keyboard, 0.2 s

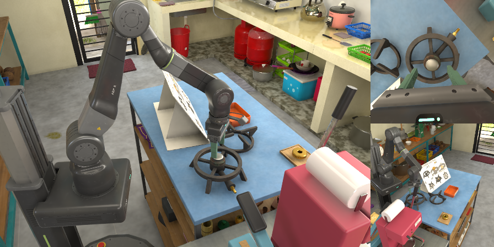R 95 712 877, 0 100 0, -39 0 -92, 76. Base. Camera 839, -2 57 82, 100 3 0

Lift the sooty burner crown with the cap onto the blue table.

> f4
